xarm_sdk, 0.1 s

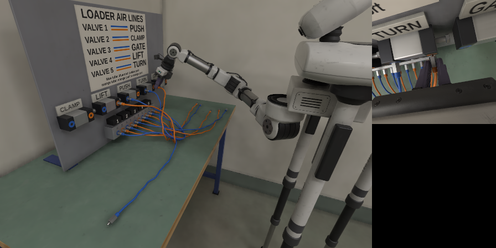R 892 -171 209, 48 2 -88, 3 -100 0, 14. Base. Camera 304 758 503, 36 -82 -44, -91 -41 2
arm.set_servo_cartesian([891.9, -170.6, 208.6, -179.7, -28.7, 1.3])
arm.set_gripper_position(111)
base.move(0.0, 0.0, 0.0)

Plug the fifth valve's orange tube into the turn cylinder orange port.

arm.set_servo_cartesian([901.2, -170.6, 207.6, -179.8, -29.2, 1.3])
arm.set_gripper_position(3)
base.move(0.2, 0.0, 0.0)
